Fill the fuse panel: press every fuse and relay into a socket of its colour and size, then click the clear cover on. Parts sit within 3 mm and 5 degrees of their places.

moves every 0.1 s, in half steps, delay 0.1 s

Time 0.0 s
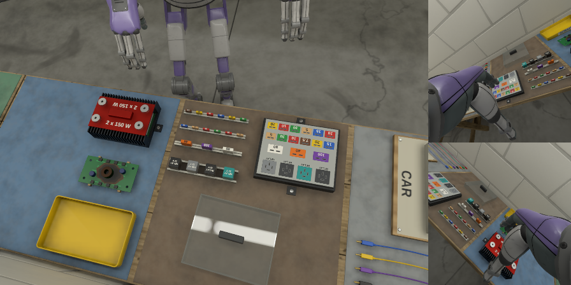C567 R441648377500600500503500400096t515488623i521606624m504606625r487607622e366615402 L525638382500600500497500600096t515512623i521394624m504394625r487393622e578631441

hold
Rm500498500
Ri498500500m500481499r500489501
Ri496500500m500456485r500458494
Ri495500500m502445462r502437467
Rm502460457r503450448
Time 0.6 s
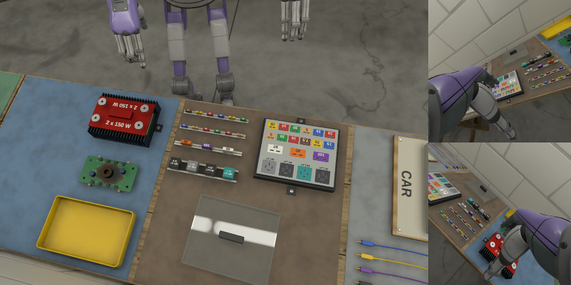C567 R441648377500600500503500400085t515488623i518605624m504571617r487576620e366615402 L525638382500600500497500600096t515512623i521394624m504394625r487393622e578631441

Ri498500500m502483470r502479458
Rr501497480
Rm500499494r500499493
Rm500500495r500500495
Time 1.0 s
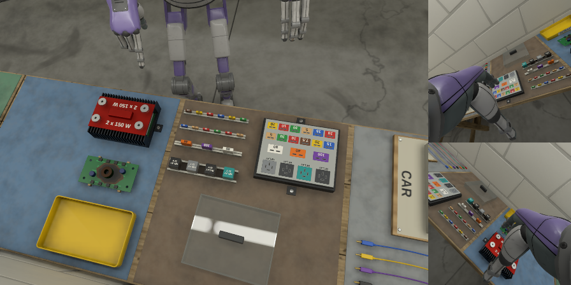C567 R441648377500600500503500400072t515488623i515605624m506543579r490540571e366615402 L525638382500600500497500600096t515512623i521394624m504394625r487393622e578631441

Lt507496501i500497499m500499500
Lt537473501i501491496m500491499r500496499
Lt557443487i503475486m500478495r498487495
Lt549419467i505470479m500462483r496472485
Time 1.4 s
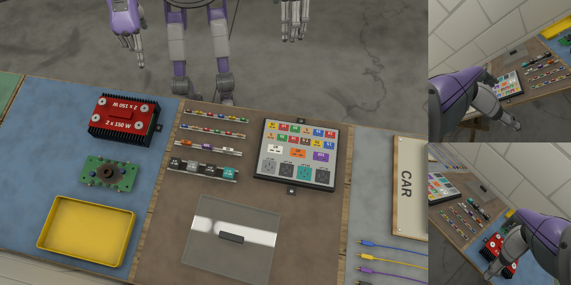C567 R441648377500600500503500400072t515488623i515606624m506543574r490540566e366615402 L525638382500600500497500600094t540497625i522389622m504388625r487391621e578631441

Lt509414453i505473478m500465479r496470480
Lt485440464
Li501495495
Lt490491495i499500500m501500500
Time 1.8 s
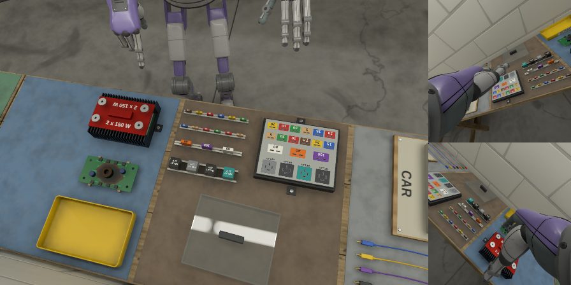C567 R441648377500600500503500400072t515488623i515606624m506543574r490540566e366615402 L525638382500600500497500600033t565403578i527361602m504349604r483359601e578631441

Lt496506506i493523517m500522515r500510509
Lt492521512i491557526m500576517r502552520
Lt483535511i493577518m501600481r505591497
Lt471543500i497559505m502576454r506584457
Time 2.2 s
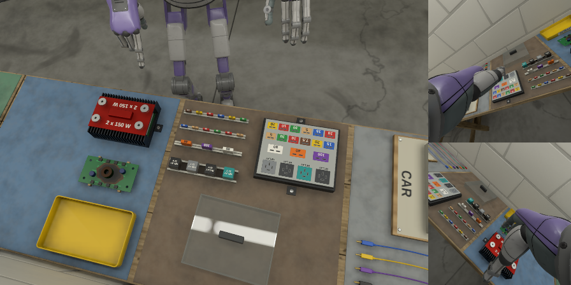C567 R441648377500600500503500400072t515488623i515606624m506543574r490540566e366615402 L525638382500600500497500600000t554412587i518401626m504403624r484394619e578631441

Lt472536493m502531457r506545448
Lt481523495r502510469
Lt492508497i500506498m500501494
Lt497502497i501507498m500500498r500500497
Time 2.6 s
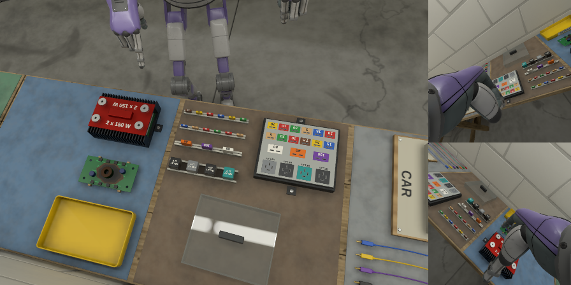C567 R441648377500600500503500400072t515488623i515606624m506543574r490540566e366615402 L525638382500600500497500600000t524454583i517446626m506457576r490460568e578631441

Lt498502498 B500501499
B500503497
B500506495
B500510492
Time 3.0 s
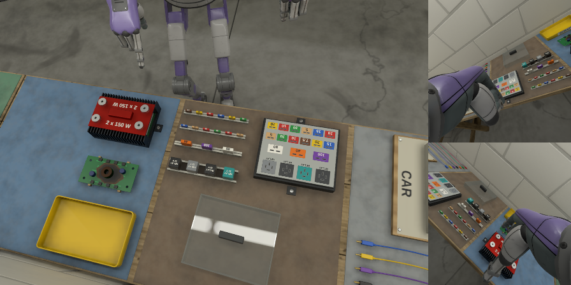C567 R441648377500600500502500400072t515488623i515606624m506543574r490540566e366615402 L525638382500600500497500600000t521456581i517452625m506457574r490460566e578631440

B500514489
B500517486
B501519484
B501522482
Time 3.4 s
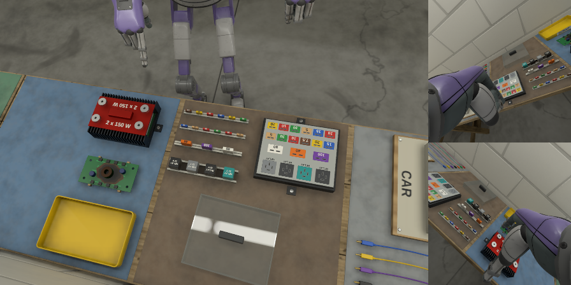C567 R444648378500600500498500400072t515488623i515606624m506543574r490540566e370615406 L529638379500600500502500600000t521456581i517452625m506457574r490460566e584631435

B501525479
B501527477
B501529476
B501531474
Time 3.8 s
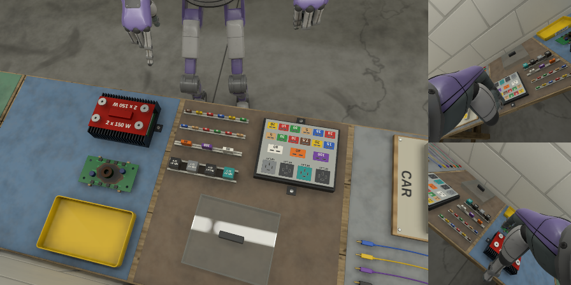C567 R448648379500600500492500400072t515488623i515606624m506543574r490540566e375615410 L533638375500600500507500600000t521456581i517452625m506457574r490460566e590631429

B501534471
B501535471
B501536470
B501537469
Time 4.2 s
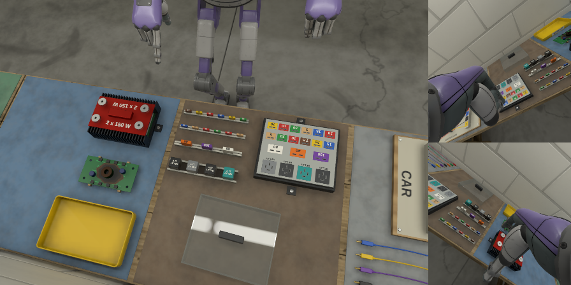C567 R454648379500600500484500401072t515488623i515606624m506543574r490540566e384615417 L538638369500600500516500599000t521456581i517452625m506457574r490460566e599631417

B501538468
B502539467
B502540467
B501540466
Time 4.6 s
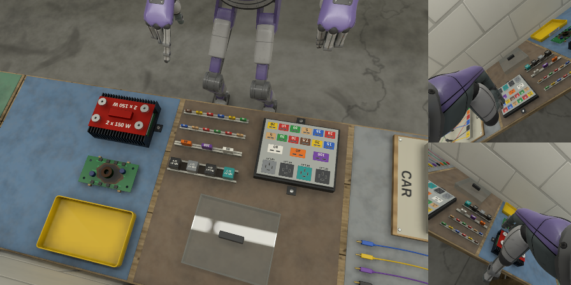C567 R461648380500600500474500403072t515488623i515606624m506543574r490540566e394615424 L543638361500600500525500597000t521456581i517452625m506457574r490460566e609631403

B501540467
B502539467
B502538469
B501536470
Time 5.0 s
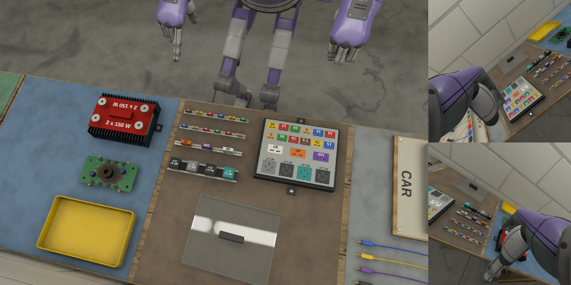C567 R469648379500600500464500407072t515488623i515606624m506543574r490540566e409615431 L549638351500600500536500593000t521456581i517452625m506457574r490460566e620631384

B501535470
B501534471
B501532473
B501530475
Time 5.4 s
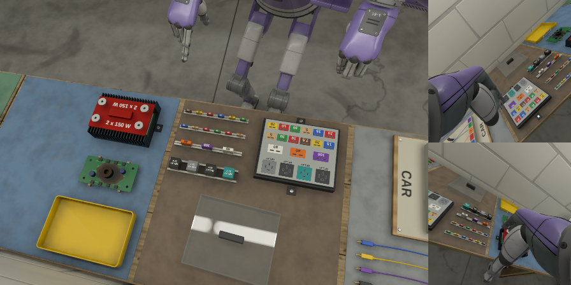C567 R474648378500600500456500410072t515488623i515606624m506543574r490540566e417615434 L552638344500600500543500590000t521456581i517452625m506457574r490460566e624631373

B501528477
B501527478
B500524480
B500521483
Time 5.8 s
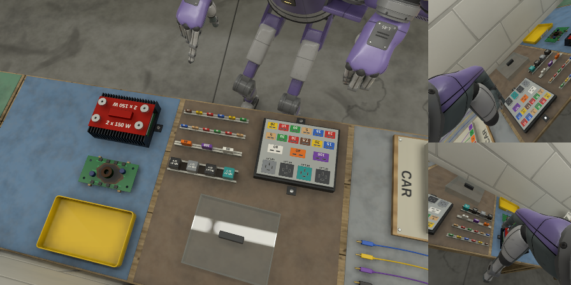C567 R479648376500600500450500414072t515488623i515606624m506543574r490540566e428615437 L554638336500600500550500587000t521456581i517452625m506457574r490460566e629631358

B500517486
B501514488
B501511490
B500508493
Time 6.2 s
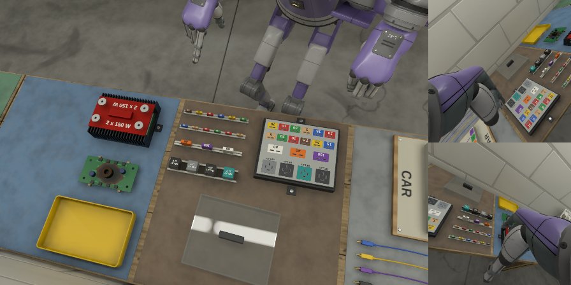C567 R482648376500600500446500416072t515488623i515606624m506543574r490540566e433615438 L555638333500600500553500585000t521456581i517452625m506457574r490460566e631631352

B500505496
hold
hold
R498502498 L500504498500502500500
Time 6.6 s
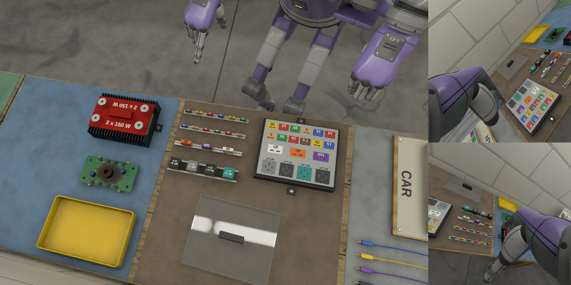C567 R482648376500600500446500416072t515488623i515606624m506543574r490540566e434615439 L555638332500600500554500584000t521456581i517452625m506457574r490460566e631631351

R499510494498498498500t500506501i500495501 L508518495498508502500
R503520486497496494500t500511501i500489501 L517536490499514506500
R502532478495496490500t500512501i500488501 L525548485497522510500
R499542472493494487500t500513500i500488500 L527552485497528512500
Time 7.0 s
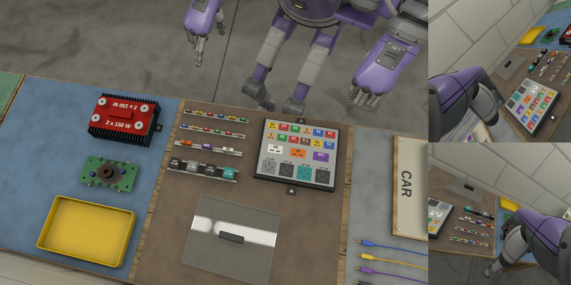C567 R482652373504600498448500415056t515498624i515595625m506543574r490540566e432618438 L558644330496600499562503578000t521456581i517452625m506457574r490460566e638638356

R497546468490490485500t500512500i500487500 L525550485497532512500
R497544470488490483500t500513500i500487500 L523546488497532512500
R497546470488490481500t500513500i500487500 L523544486496532515500
R499544472488488481500t500511500i500488500 L521544486496532515500
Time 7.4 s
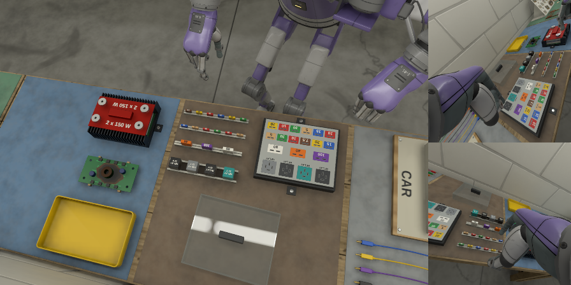C567 R482662366517598491454500411032t515514624i515579625m506543574r490540566e428629440 L563655327486599498578512561000t521456581i517452625m506457574r490460566e649647368

R499542472488488481500t500509500i500488500 L519542488495532513500
R497546472486490481500t500508500i500489500 L519544488495532513500
R497548474488490481500t500509500i500491500e488546523 L517546488497532512500e510508521
R499550474488490481500t500510500i500495500e490546521 L517548488497532512500
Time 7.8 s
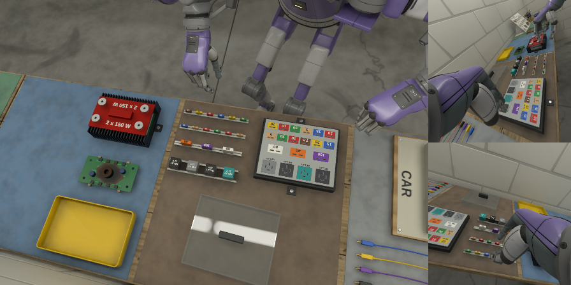C567 R483672360531594485462498408014t515525624i516565625m506543574r490540566e425640444 L566664325476597500589522540000t521456581i517452625m506457574r490460566e653650376

R499552474488490481500t500504499i500495499e492544521 L513552489495532513500
R498558478490490483500t502519494i503479493m500500498r500500498e496548517 L509556489495532513500
R498552484493494489500t500502500i500499500m500501500r500500499e496540515 L495562494495528513500
R499550492495496492500t501513496i502490496m500500499r500500499 L486566499497524510500
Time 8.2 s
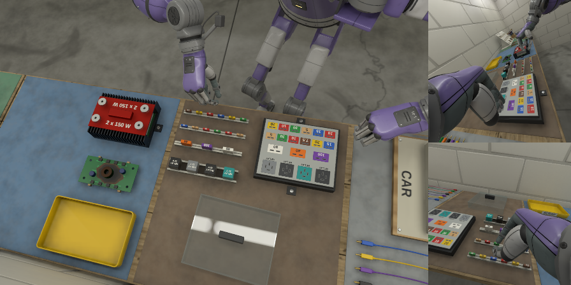C567 R483682355543589481467496406000t516538622i517551622m506543573r490540565e424647447 L568675323468595504593530521000t521456581i517452625m506457574r490460566e654651377

R500538498t499494502i498510503m500500501r500500501 L480552502496514504500
R500526500t499494502 L480538504498506500500
R500512500 L488522503500502500500
R500504500
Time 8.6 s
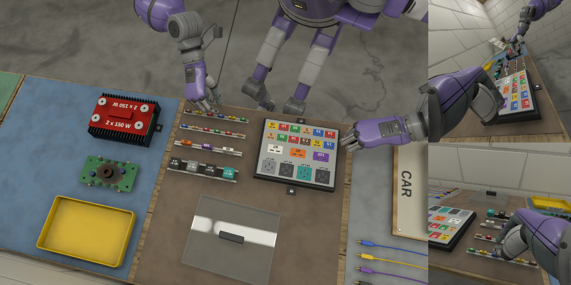C567 R483689354545587481469495405003t515533624i516560625m506544574r490540566e424653448 L563685324466594505593534512000t521456581i517452625m506457574r490460566e652651375

L500500500
hold
R500504500
R500518500
R500532500
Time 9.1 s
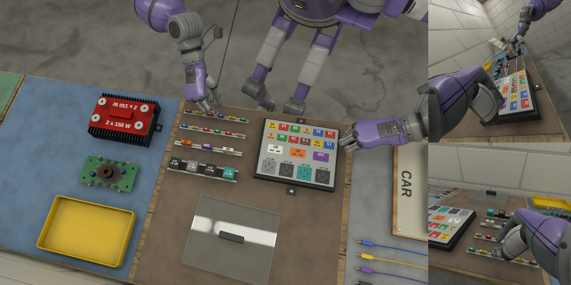C567 R483689354545587480468495405006t515532624i515561625m506544574r490540566e424653448 L563685324465594505593534512000t521456581i517452625m506457574r490460566e652651375

R500542500500502500500
R500542502
R500534502
R500524500498500500500
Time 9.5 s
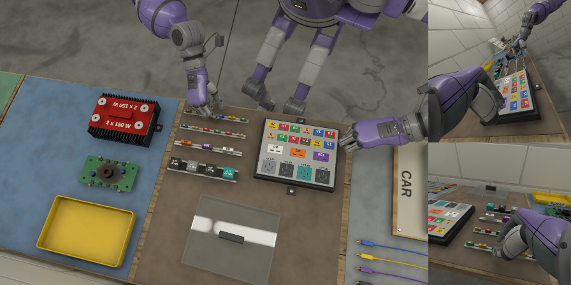C567 R483697354544587480468495406006t515532624i515561625m506544574r490540566e424658448 L563685324465594505593534512000t521456581i517452625m506457574r490460566e652651375

hold
R500502500
hold
hold
Rt500506500i500496500
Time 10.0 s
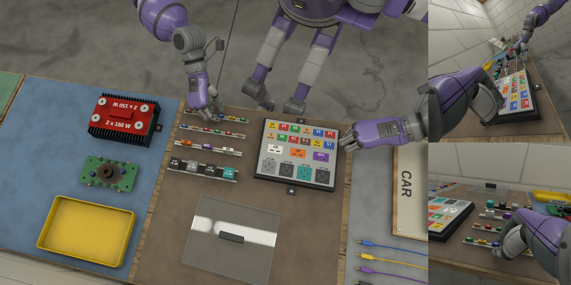C567 R483700354544587479468494406006t515532624i515561625m506544574r490540566e425660449 L563685324465594505593534512000t521456581i517452625m506457574r490460566e652651375

hold
Ri501495500
Rt500505500i501495500
Rt500505500i501495500
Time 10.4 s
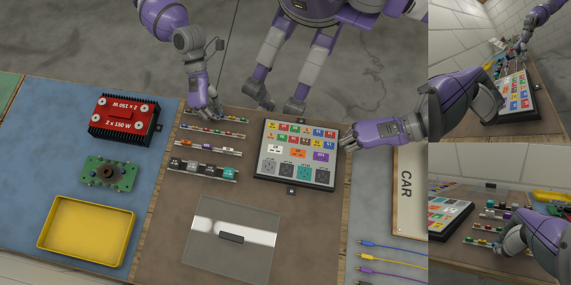C567 R483700354544587479468494406000t515537625i516556626m506544574r490540566e425660449 L563685324465594505593534512000t521456581i517452625m506457574r490460566e652651375

Rt500501500i500498500
Rt501504498i501495498m500500499r500500499
Rt501509496i501490496m500500497r500500497
R500494500t501510496
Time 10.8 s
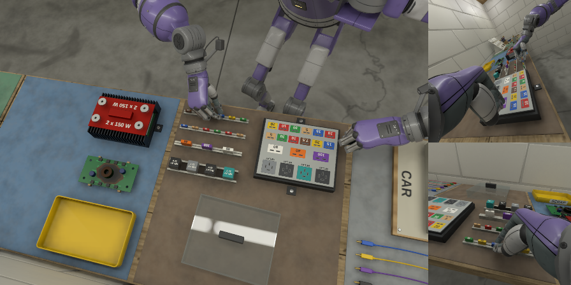C567 R483700354544587479468494406000t515538624i516554626m506544573r490540565e425660449 L563685324465594505593534512000t521456581i517452625m506457574r490460566e652651375

R500482500t501511496i502490496m500500497r500500497
R504464498t501510497m500500497r500500497
R508442495m500500497e497466490
R529442487m500500497r500500497e503468468
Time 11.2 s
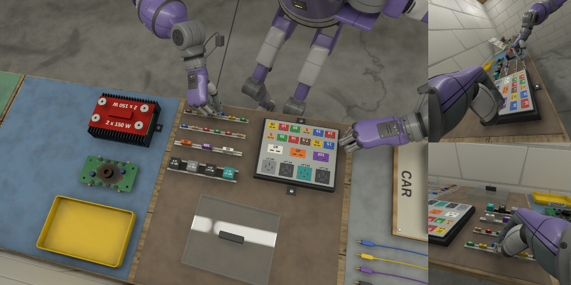C567 R483695354544587479468494406000t515539624i517554625m506544569r490540561e425658449 L563685324465594505593534512000t521456581i517452625m506457574r490460566e652651375

R564456475e513478432
R589476465m500500497r500501497
R596490460
R596498460m500500497r500501498
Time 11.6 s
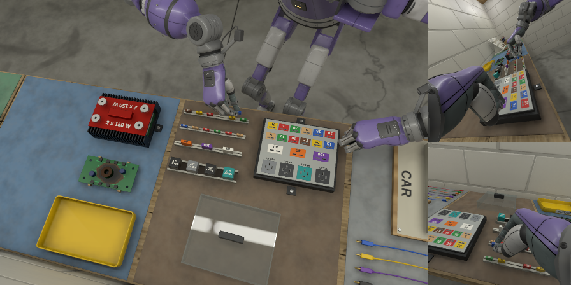C567 R500687347544587480468494406000t515539624i517554625m506544566r490541558e429653430 L563685323465594505593534512000t521456581i517452625m506457574r490460566e652652375

R598500459
R600500459
R598500459m500501498r500501499
R600500459e572494418
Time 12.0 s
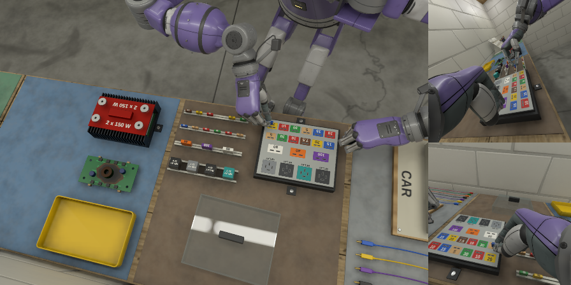C567 R522687339544587480468495405000t515539624i517554625m506544563r490542556e443655410 L563685324465594505593534512000t521456581i517452625m506457574r490460566e652652375

R598500459
R597500462
R595500462
R591504464
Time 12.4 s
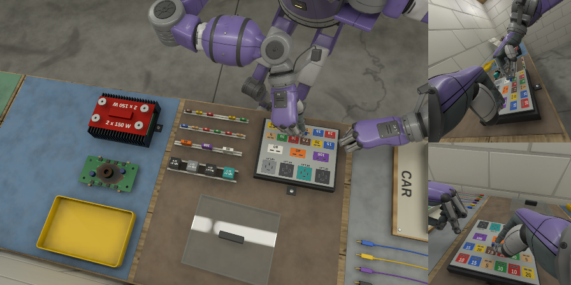C567 R543687330544587480468495405000t515539624i517554625m506545562r490542556e461653395 L563685324465594505593534512000t521456581i517452625m506457574r490460566e652651375

R577512470e568486463
R552518478e546480477
R523524490
R504522498
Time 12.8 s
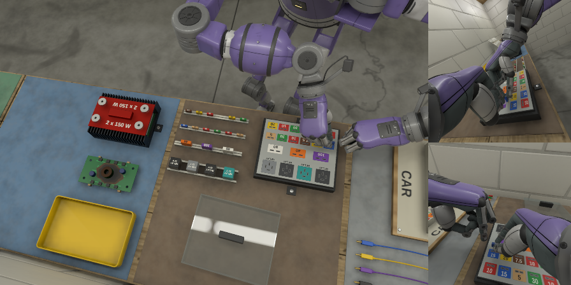C567 R555690325544587480468494406000t515539624i517554625m506545562r490542556e471651389 L563685324465594505593534512000t521456581i517452625m506457574r490460566e652651375

R500512500
hold
Rt502510497r500501500
hold
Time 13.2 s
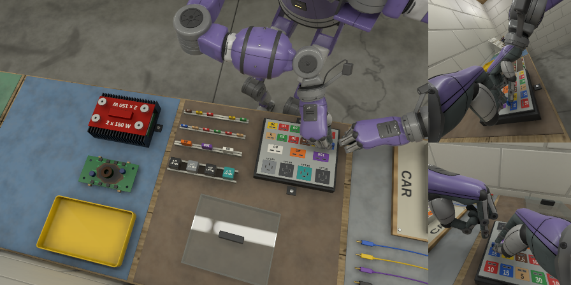C567 R555692325544587480468494406000t515539624i517554625m506545562r490542556e472652389 L563685324465594505593534512000t521456581i517452625m506457574r490460566e652651375

R500500500504500498500 L494504503
R500502498510500495500 L485512506
R500504498512500495500 L479518506
R500504500 L480520504
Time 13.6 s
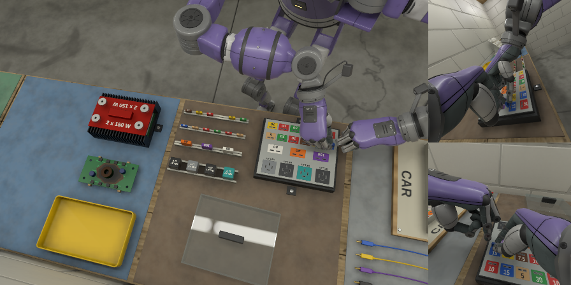C567 R555692325547587484468500405000t516539624i517554625m506545562r490543556e472653389 L561687324465594505593534512000t521456581i517452625m506457574r490460566e652651374

R500504500 L486518503
R500504500 L494516503498500500500
R500504500 L498516500
R500504500 L500516500
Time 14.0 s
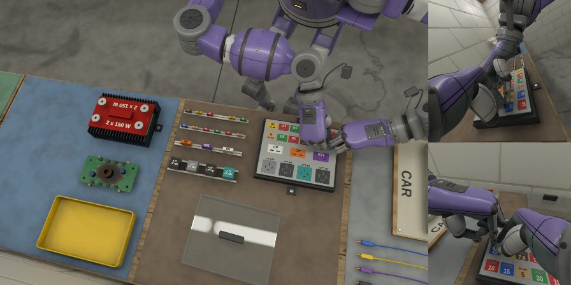C567 R555693325547587485468501405000t515539624i517554625m506545562r490543556e472653389 L559691325465594505593534512000t521456581i517452624m506457574r490460566e651651373

R500504498 L500518500
R500504498 L500522502
R500506498 L500528502
R500508498 L500536502502500498500
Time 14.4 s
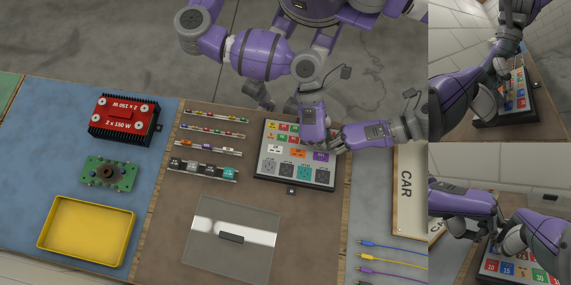C567 R555694325547587485468501405000t515539624i517554625m506545562r490543556e472653389 L559692325464593504593535512000t521456581i517452625m506457574r490460566e651651373

R502506498 L500536502
Rt504511496i501491497
Li499499500
hold
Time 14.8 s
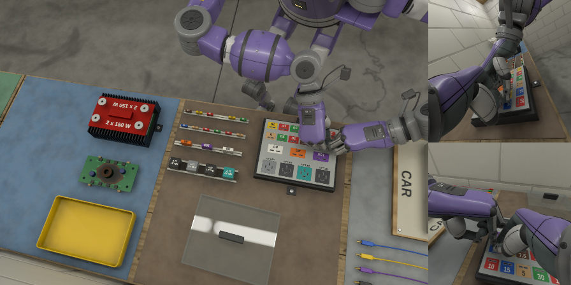C567 R555695326547587485468501405000t515539624i517555626m506545562r490543556e472654389 L559693325464593504593536512000t521456581i517452625m506457574r490460566e652651373

hold
Rt501505498i500495498 L500512500i500501500
Rt499500500i500499500 L500494500
R500496498t500499500i500501500 L502480500
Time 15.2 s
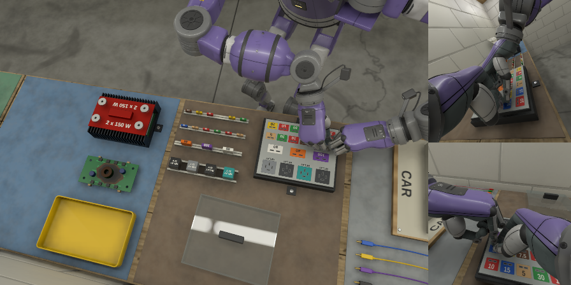C567 R555695325547587485468501405000t515538624i517555625m506545562r490543556e472654389 L559693325465593505593535512000t521456581i517451625m506457574r490460566e651651373

R498492500t500499500i500502500 L508470499
R484484504t501499500i500503500 L510476499
R467476508t501498500i500504500 L506486497
R435482513t500496500i499505500m500499504r500498504 L504490498i500499500
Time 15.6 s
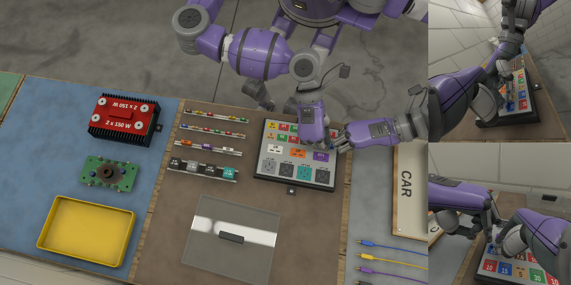C567 R552691326547587485468501405000t515536624i517558625m506545562r490543556e469652390 L560688324465594505593534512000t521456581i517453624m506457574r490460566e652651374

R408492520498500500500t500496500i499504500r500499505 L504490500
R390500526498500502500m500499508r500499505 L506488503i500499500
R390502528498500502500m500500504r500499505 L509490507i500501500
R390502526496500502500m500500503r500499505 L511492511i500500501
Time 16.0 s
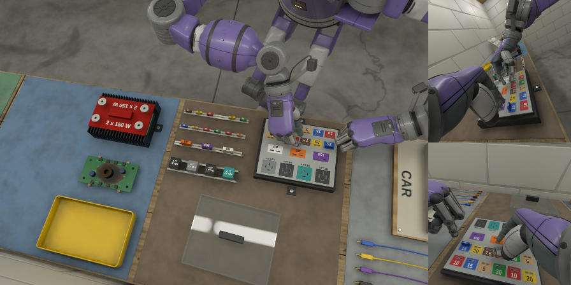C567 R530691331546587483467499405005t515532624i516562626m506543569r490541562e451652402 L562686325465594505593534512000t521456581i517452624m506457574r490460566e653651375

R392502525496500502500m500500502r500499504 L509496513i500501500
R390502526496500502500 L508498515i500501500e506512517
R392504525m500500502 L508500515i500499500e505510514
R394506525498498502500m500500502 L507500513i500499500
